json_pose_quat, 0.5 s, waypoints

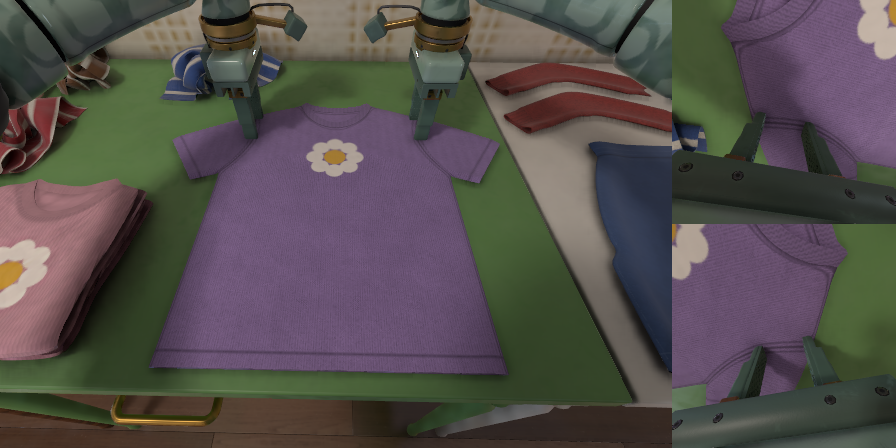R 710 -135 814, 0 0 -100, 100 0 0, 45. L 712 136 815, 0 -1 -100, -100 1 0, 45. Base. Head 0 52. Camera 267 0 1113, 61 0 -79, 0 -100 0
{"right": {"position": [0.710, -0.135, 0.814], "rotation": [0.000, -0.706, -0.708, 0.001], "gripper": 0.045}, "left": {"position": [0.712, 0.136, 0.815], "rotation": [0.005, 0.705, -0.709, 0.002], "gripper": 0.045}, "base": [0.000, 0.000, 0.000], "head": [0.001, 0.909]}

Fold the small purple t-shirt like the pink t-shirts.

{"right": {"position": [0.711, -0.135, 0.811], "rotation": [0.001, -0.707, -0.708, 0.002], "gripper": 0.037}, "left": {"position": [0.713, 0.136, 0.814], "gripper": 0.037}}
